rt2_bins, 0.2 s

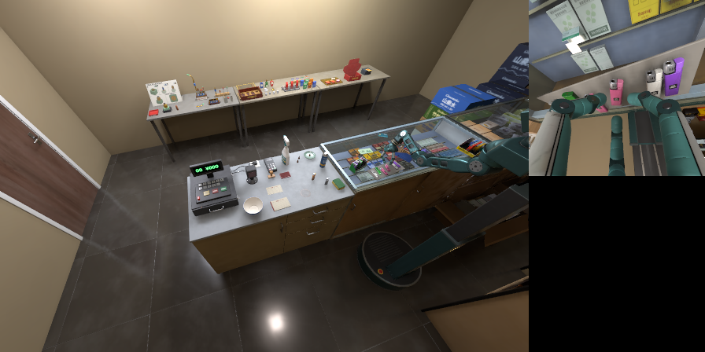R 541 -6 52, -47 17 -87, -70 -67 25, 37, tips 0 -27 153, 24 14 153, -23 13 153. Base. Camera -235 1324 1236, 63 -18 -75, -32 -95 -4

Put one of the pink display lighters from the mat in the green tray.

0 128 128 114 128 128 128 191 128 128 128 128 128 128 128 128 128 128 128 128
